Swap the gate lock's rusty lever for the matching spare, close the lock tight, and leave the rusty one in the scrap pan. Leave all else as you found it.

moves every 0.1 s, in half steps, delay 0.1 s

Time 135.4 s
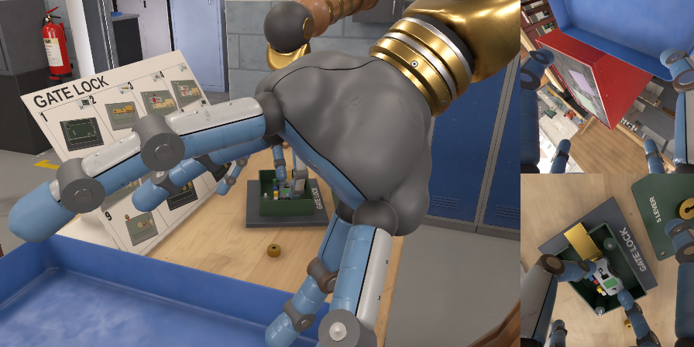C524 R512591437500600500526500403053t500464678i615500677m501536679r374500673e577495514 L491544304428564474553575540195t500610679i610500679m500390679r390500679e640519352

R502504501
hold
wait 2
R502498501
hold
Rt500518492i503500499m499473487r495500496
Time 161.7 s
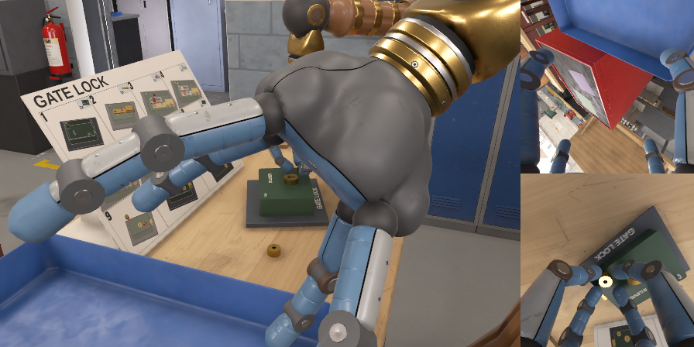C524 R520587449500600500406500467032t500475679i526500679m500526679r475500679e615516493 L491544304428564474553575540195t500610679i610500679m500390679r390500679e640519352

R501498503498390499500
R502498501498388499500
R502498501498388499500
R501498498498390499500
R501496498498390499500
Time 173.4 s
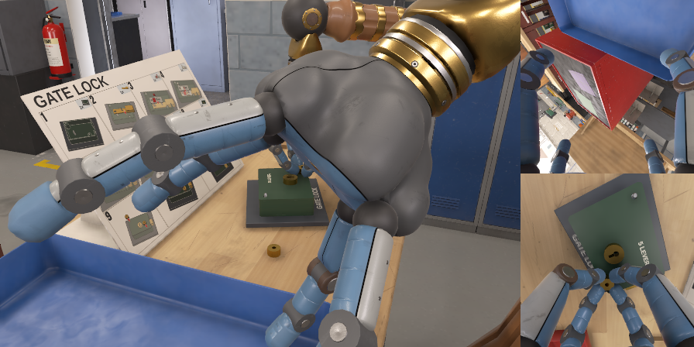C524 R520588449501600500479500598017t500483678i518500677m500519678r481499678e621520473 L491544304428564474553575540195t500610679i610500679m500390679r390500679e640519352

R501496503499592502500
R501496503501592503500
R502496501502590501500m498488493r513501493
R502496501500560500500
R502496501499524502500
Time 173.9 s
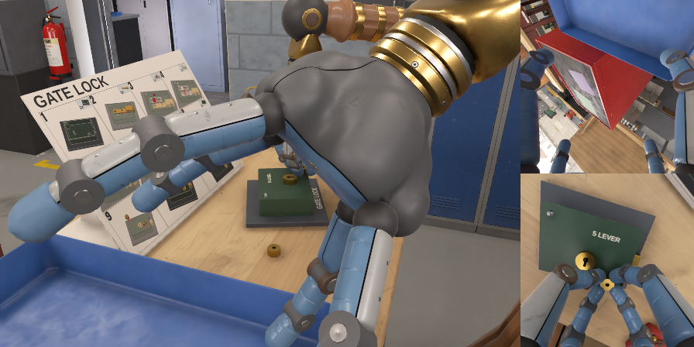C524 R520588449500600500555500584017t500483678i518500677m500519678r481501678e622520472 L491544304428564474553575540195t500610679i610500679m500390679r390500679e640519352

hold
hold
R501496503500498500500t500505497i494501497m499492496r508499496
R501494503t500501499i499500499m500499499r501500499
R502492501t500499500i501500500m500501500r499500500
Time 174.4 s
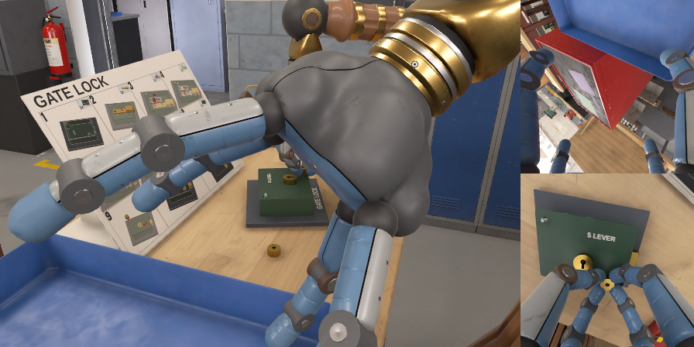C524 R520588450500600500556500583018t500482678i518500677m500520678r480501678e622520472 L491544304428564474553575540195t500610679i610500679m500390679r390500679e640519352

R502490501500494500500t500499500i502500500m500501500r499501500
R504492501500462500500t500498500i503500500m500502500r499501499
R504494501500426500500t500497500i503500500m500502500r498500499e496498511
R502496501500410500500t500497500r497500500
R501498503500408500500t500496500i503500501m500502500
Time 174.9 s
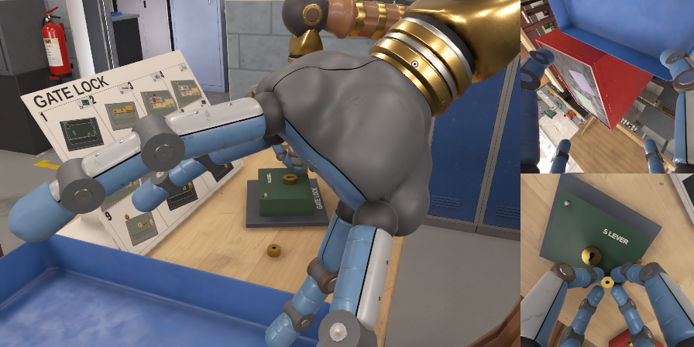C524 R520586450500600500512500599025t500479678i521500677m500523678r477501678e622520473 L491544304428564474553575540195t500610679i610500679m500390679r390500679e640519352

R503500499500406500500t500496501i503500502m500502501r498499501
R504500501500404500500i503500502r498499501
R504498501500404500500t500498501m500502500e494500517
R502498501500404500500i502500500
R503500505500404500500m500501500
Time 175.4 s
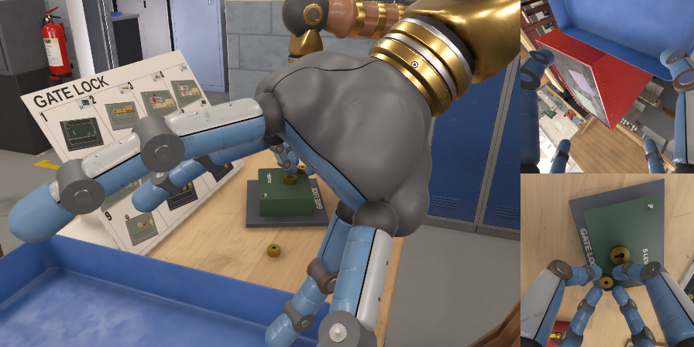C524 R520586449500600500429500570031t500475679i525500679m500525679r475500679e621520475 L491544304428564474553575540195t500610679i610500679m500390679r390500679e640519352

R504500501498402499500i501500500e490496528
R504498501498402499500
R503498503500398500500e477492562
R504498501500392500500
R503498503500390500500
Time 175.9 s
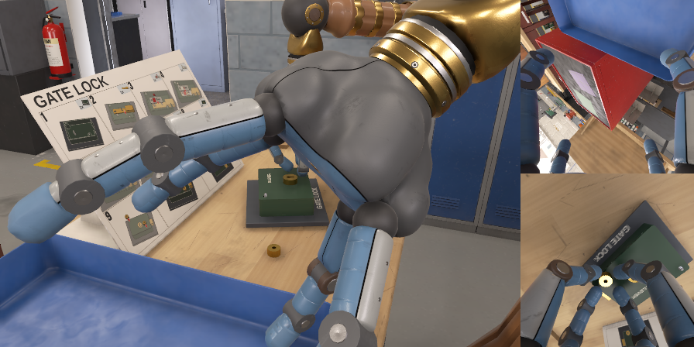C524 R520586449500600500402500479032t500474679i526500679m500526679r475500679e617518488 L491544304428564474553575540195t500610679i610500679m500390679r390500679e640519352

R501498503498390499500e450470599
R502498501498390499500
R502498501498388499500
R503498499498388499500
R500496500498390499500
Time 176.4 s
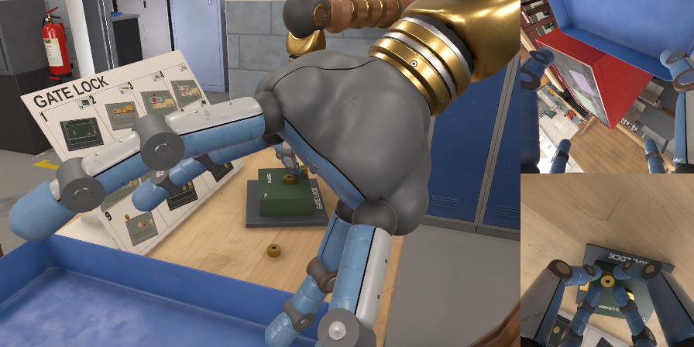C524 R520587450500600501471501404032t500474679i526500679m500526679r475500679e603508513 L491544304428564474553575540195t500610679i610500679m500390679r390500679e640519352

R500496500498390499500
R501496498498390499500
R501498498498388499500
R501496498498388499500
R501496498498390499500
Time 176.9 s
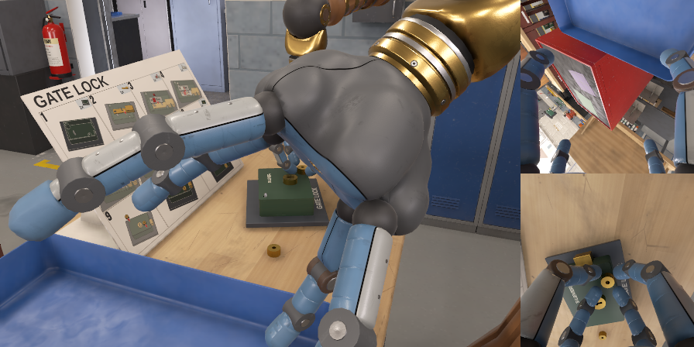C524 R520587450500600501570501429032t500474679i526500679m500526679r475500679e584491528 L491544304428564474553575540195t500610679i610500679m500390679r390500679e640519352

R501500498498390499500
R501502498498388499500t500501500i499500500m500499500r501500500
R499504497498388499500
R499502497500412500500t500505500i495500500m500495500r505500500
R501500498500456500500t500505500m500495500r505500500
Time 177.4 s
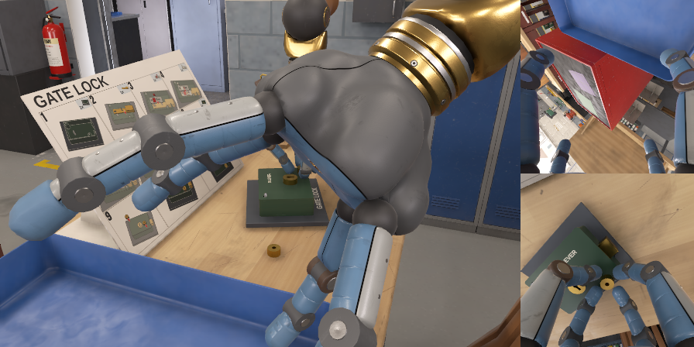C524 R520588450499600501598500521029t500476679i524500679m500524679r477500679e566473532 L491544304428564474553575540195t500610679i610500679m500390679r390500679e640519352

Rt500505500i495500500m500495500r505500500
Rt500502499i497500499m500497499r503500499
Rt500505497i492500496m500492495r508500496
Rt500507495i488500493m500487492r512500493
R500498500500522500500t500505497i492500496m500491495r509500495e516518497
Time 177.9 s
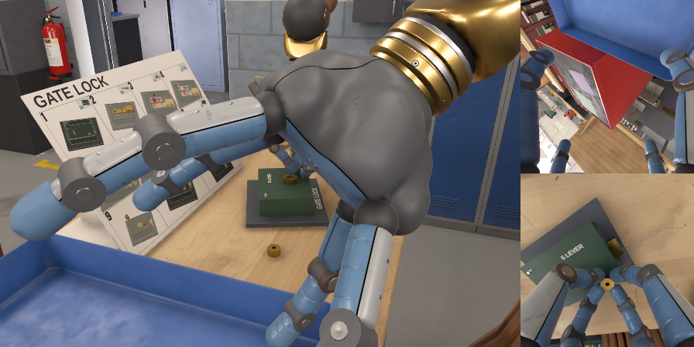C524 R520588450500600500597500525017t500482677i518500677m500519678r482499678e565473532 L491544304428564474553575540195t500610679i610500679m500390679r390500679e640519352

R500496500500566500500t500504498m500492496
R502496501500600500500t500505498i492500496m499490495r510500495
R502498501500610500500t500506497i490500494m499488494r511500494
R500498500502610501500t500507496i489500493m499487493r512500493
R501496498502612501500i489501494
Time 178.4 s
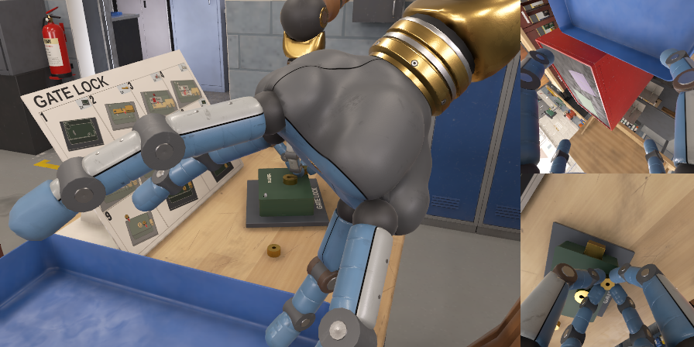C524 R520588450501600500582499443017t500483677i518500677m500519678r482500678e580488529 L491544304428564474553575540195t500610679i610500679m500390679r390500679e640519352

R501496498501612503500
R501496498501610503500
R501496498502610501500e568562443
R501496498502610501500
R501496498502612501500
